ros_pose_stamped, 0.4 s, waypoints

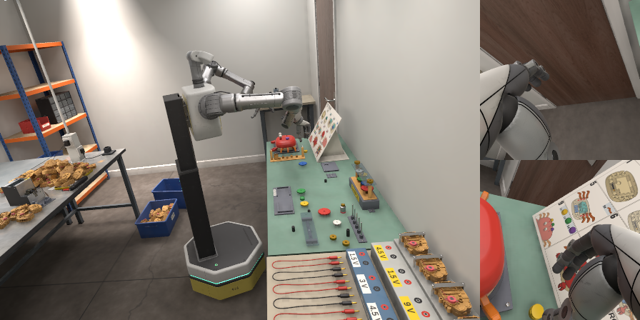R 670 -14 98, 0 0 -100, 87 49 0, 48, tips 13 18 134, 26 83 135, 7 83 136, -11 44 71. L 557 437 174, 0 0 -100, -98 -18 0, 104, tips 6 38 115, 25 -142 112, 7 -143 113, -11 -143 109. Base. Camera -164 -1786 807, 20 90 -38, 95 -27 -15
right_pose: {position: {x: 0.6702, y: -0.0141, z: 0.0983}, orientation: {x: 0.505, y: 0.863, z: 0.001, w: 0.000}}
right_gripper: {position: 0.0484}
right_thumb: {thumb_x: 0.0133, thumb_y: 0.0184, thumb_z: 0.1341}
right_index: {index_x: 0.0256, index_y: 0.0828, index_z: 0.1355}
right_middle: {middle_x: 0.0066, middle_y: 0.0833, middle_z: 0.1355}
right_ring: {ring_x: -0.0108, ring_y: 0.0436, ring_z: 0.0712}
left_pose: {position: {x: 0.5567, y: 0.4373, z: 0.1735}, orientation: {x: 0.767, y: -0.642, z: 0.001, w: 0.001}}
left_gripper: {position: 0.1037}
left_thumb: {thumb_x: 0.0058, thumb_y: 0.0384, thumb_z: 0.1152}
left_index: {index_x: 0.0252, index_y: -0.1424, index_z: 0.1121}
left_middle: {middle_x: 0.0068, middle_y: -0.1429, middle_z: 0.1127}
left_ring: {ring_x: -0.0115, ring_y: -0.1431, ring_z: 0.1085}
base: {forward: 0.0000, left: 0.0000, turn_left: 0.000}

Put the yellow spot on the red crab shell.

right_pose: {position: {x: 0.6735, y: -0.0292, z: 0.0527}, orientation: {x: 0.512, y: 0.859, z: 0.001, w: 0.001}}
right_gripper: {position: 0.0482}
right_thumb: {thumb_x: 0.0128, thumb_y: 0.0186, thumb_z: 0.1341}
right_index: {index_x: 0.0258, index_y: 0.0829, index_z: 0.1353}
right_middle: {middle_x: 0.0066, middle_y: 0.0835, middle_z: 0.1356}
right_ring: {ring_x: -0.0108, ring_y: 0.0436, ring_z: 0.0705}
left_pose: {position: {x: 0.5563, y: 0.4382, z: 0.1725}, orientation: {x: 0.767, y: -0.642, z: 0.000, w: 0.000}}
left_thumb: {thumb_x: 0.0062, thumb_y: 0.0395, thumb_z: 0.1139}
left_index: {index_x: 0.0252, index_y: -0.1425, index_z: 0.1120}
left_middle: {middle_x: 0.0067, middle_y: -0.1430, middle_z: 0.1127}
left_ring: {ring_x: -0.0115, ring_y: -0.1430, ring_z: 0.1088}
base: {forward: -0.0001, left: -0.0001, turn_left: 0.000}
